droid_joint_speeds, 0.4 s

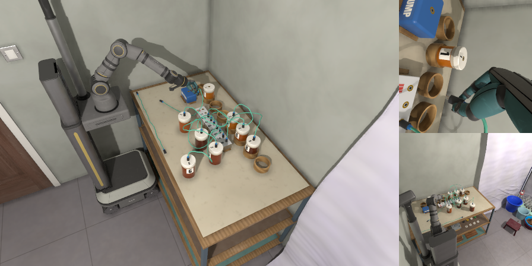R joints 4 32 -24 98 -83 -26 22, 606 -194 198, 43 -52 -73, 77 64 -1, 1, tips 15 30 105, 13 50 106, 5 38 52. Torso joints 567. Base. Camera 58 -1353 1187, 30 61 -73, 90 -43 0

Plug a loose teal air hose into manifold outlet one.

[0.16, 0.62, 0.04, -0.48, 0.31, -0.01, -0.33, 1.00, 0.000, 0.000, 0.000, 0.000, 0.000, 0.000, 0.000, 0.000, 0.000, 0.000, 0.000, 0.000, 0.000]
